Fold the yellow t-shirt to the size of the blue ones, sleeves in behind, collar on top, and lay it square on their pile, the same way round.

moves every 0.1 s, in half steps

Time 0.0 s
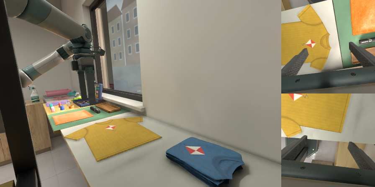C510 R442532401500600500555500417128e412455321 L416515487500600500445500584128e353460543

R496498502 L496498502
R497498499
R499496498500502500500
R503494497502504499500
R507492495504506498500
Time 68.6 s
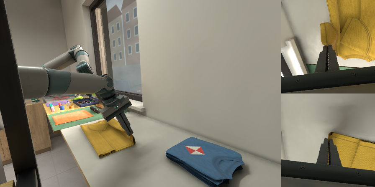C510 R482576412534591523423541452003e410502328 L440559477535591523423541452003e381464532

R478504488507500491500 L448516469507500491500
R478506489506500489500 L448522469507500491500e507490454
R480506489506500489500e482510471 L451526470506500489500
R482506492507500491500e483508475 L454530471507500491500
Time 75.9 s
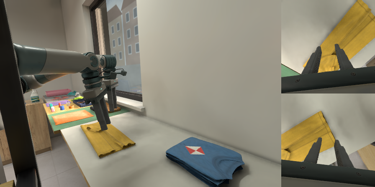C510 R459559396515598510495511401039e401491319 L458557451500600501486501401042e394483508

R495496498496494500503 L506496500
L500498500498498501500
L496498502
hold
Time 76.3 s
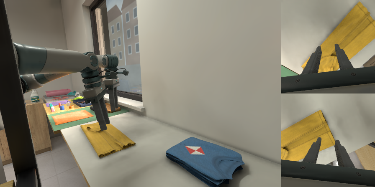C510 R459559396514599509498509400042e401491319 L459556451499600500488500401042e395484507

hold
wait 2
R498496505 L497498503
R499496509 L497498508 B500500498
R501496517500498500500 L496498517500498500500 B500499495
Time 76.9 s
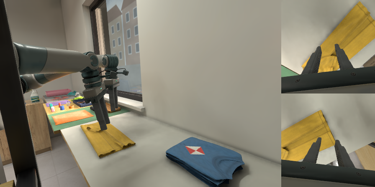C510 R459559396514599509498509400042e401491320 L459556451499600500488500401042e395484508

R502498525 L493498525500496500500 B501499492
R502498532500496500500e518494527 L491498532500494500500 B501499490
R504498542500494500500e520490533 L491498541500494500500 B501498488
R503498549500492500500 L490498549500492500500e493492535 B501498486
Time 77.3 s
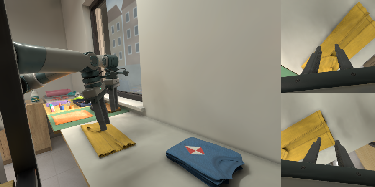C510 R459559395514599509497509400042e401490319 L459557450499600500488500401042e397483509

R504496557500492500500 L488496555500492500500 B501498483
R504498563500490500500 L486496562500490500500 B501498481
R505498569500490500500 L487498568500490500500 B501497480
R506498573500488500500 L485498573500490500500 B501497479
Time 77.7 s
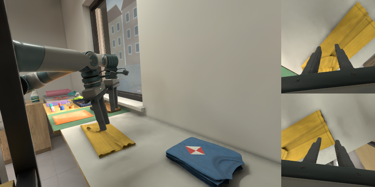C510 R459559394514599509496509400042e400488320 L459556449499600500487500401042e400481511

R508498577500488500500 L484498576500490500500 B502497478
R509498579501488497500 L483498579500488500500 B502497477
R508498583501488497500 L484498582500488500500 B502497477
R508498583502488499500e537496565 L484498582500486500500 B501497477
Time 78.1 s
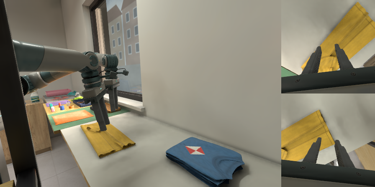C510 R459559394514599509497509400042e399488320 L459557449500600500487500401042e403479514

R506496584500488500500 L484496582500488500500 B501497477
R506498582500488500500 L483498580500488500500 B502497477
R507498579500488500500 L485498580500488500500 B502497477
R508500577500488500500 L486500577501488502500 B501497479
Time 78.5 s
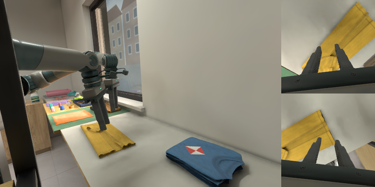C510 R459559395514599509496509400042e398487321 L459556450500600500487500401042e407478517

R508498572500488500500 L486498571501488502500 B501497480
R504496568501490497500 L484496567500490500500 B502497481
R505496560501490497500 L486498560500490500500 B501498483
R505498554500492500500e523500547 L490500554500492500500 B501498485
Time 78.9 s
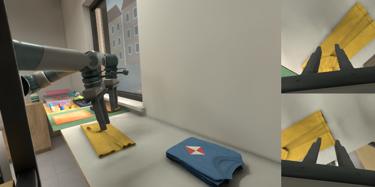C510 R459559395514599509497509400042e396487323 L459556450500600500488500401042e409477519

R503498549500492500500e522500543 L489498548500494500500 B501499487
R503498540e517498536 L493498540500494500500 B501499490
R502500532500496500500 L493498531e492496518 B500499492
R500498522 L494498522500496500500 B500499495
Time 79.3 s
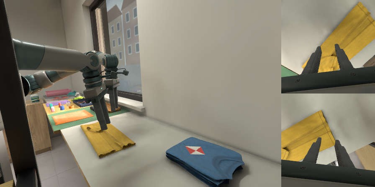C510 R459559396514599509497509400042e396486324 L459557451500600500488500401042e410477521

R499496513 L495496513 B500499497
hold
hold
hold
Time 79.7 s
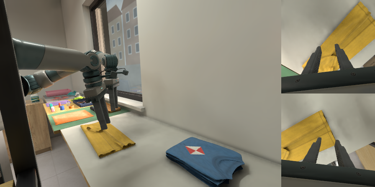C510 R459559397514599509497509400042e396486325 L459556452500600500488500401042e410476521

hold
hold
R495498498500496500500 L503498490500496500500
R493498499499494498500 L509498479500492500500
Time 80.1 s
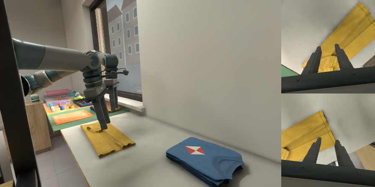C510 R459559397514599509498509400042e396486325 L459556451500600500490500401042e410476521

R492498497499490498500 L512500467500488500500
R490500496497488499500 L516500461501486502500
R489500494497484499500 L519500456501482502500
R487502495497482499500 L521500452498480501500
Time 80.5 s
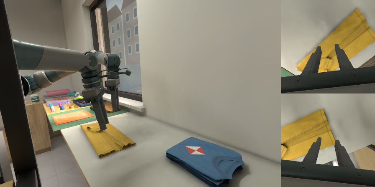C510 R458559396514599509506508400042e395486324 L462557445498600500498500400042e412477514

R487502495497480499500 L524502447498478501500
R488502496497480497500 L525504444498478501500
R488504496497478497500 L526506442499476503500
R487506495497478497500 L527506444501474502500
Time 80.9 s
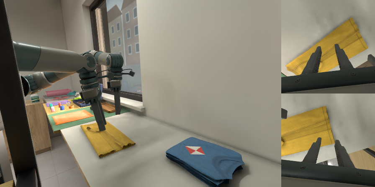C510 R456560395514599509518506402042e395487322 L466558436497600499511499401042e415479504

R485508495497476497500 L527508444501472502500
R485508495497474497500 L525510444501470502500
R486510497497474497500 L526514446498470501500
R488512498497474497500 L524514449498470501500
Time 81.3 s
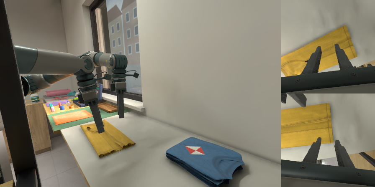C510 R454562394515599509532504405042e394488320 L471560426496600498528500404042e417482492

R491514499497474497500 L522518454498470501500
R491516499497472497500 L519518457499470503500
R491518499497472497500 L519520462499470503500
R494518500497474497500 L517520467499470503500
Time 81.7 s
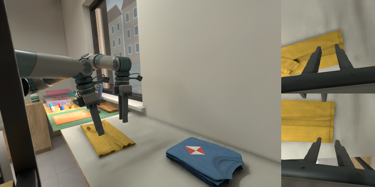C510 R453565394515598509546502411042e394491319 L475563419494600497544500410042e418486483

R494520502497480499500 L515524472500476500500
R497524503497486499500e506514504 L512526478500482500500
R495532504e506516504 L511536480
R497542503500496500497e508524503 L510544483
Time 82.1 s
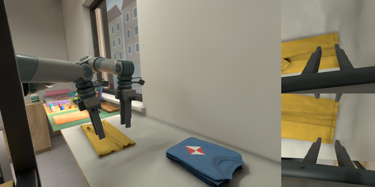C510 R453568394515598509553500415042e394493319 L477567415494600497553500415042e419491476

R497548503500498500497e508526503 L507550486
R496550502500500500500e507528501 L506554489
R496548502 L505552491
R497544503 L501550493499500498497
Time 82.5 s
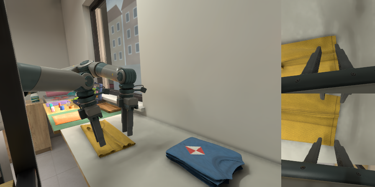C510 R453578394514598510553500416039e395496319 L479577413494600497553500415041e419497472

R496540502 L501544497
R497534503 L500538500
R497522503 L500524500
L498510501
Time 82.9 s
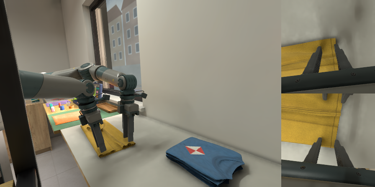C510 R453583395514598510553500415039e396500319 L479583412494600496553500415039e420502471

R498502501
hold
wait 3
R499500503 L496500502
R496510506 L494510507
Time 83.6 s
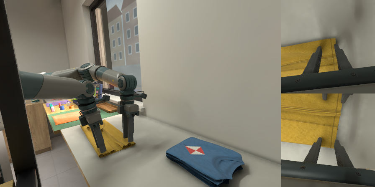C510 R453584395514598510553500415039e396500319 L479584412494600496553500415039e420502471

R494520511 L491522510
R494522511 L493524509
R495516509 L493518505
R498510505 L494510502
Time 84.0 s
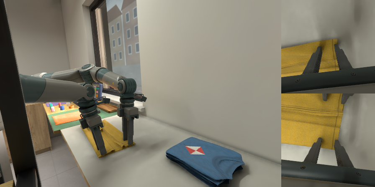C510 R452587396514598509553500415039e397502320 L479587413494600496553500415039e420503473

R497508503 L496508502
R499508503 L496508502
R499508503 L496508502
L496508502
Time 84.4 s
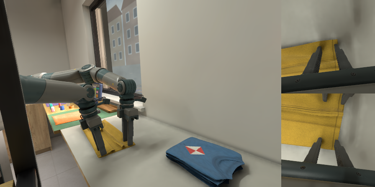C510 R452588396515598509553500415039e397503320 L478588413495600496553500415039e421504473

R499506503500500500495 L496508502500500500496
R497506503 L497506503
R496506506500500500494 L495506504501500502495
L494506507
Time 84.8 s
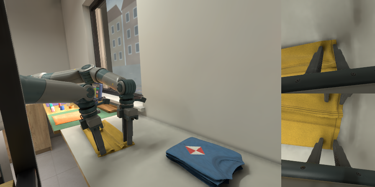C510 R452588396515598509553500415030e397503320 L478588413495600496553500415031e421504473

R494506507500500500496 L494506507500500500496
R494506507 L493506509
R493506509501500502495 L493506509500500500495
R493506509 L493506509
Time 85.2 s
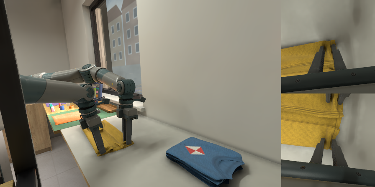C510 R452588397515598509553500415022e398503320 L478588414495600496553499415023e421503475

R492506507501500502496 L493506509501500502495
R492506507 L493506509
R492506507500500500495 L493506509501500502495
R493506509 L493506509
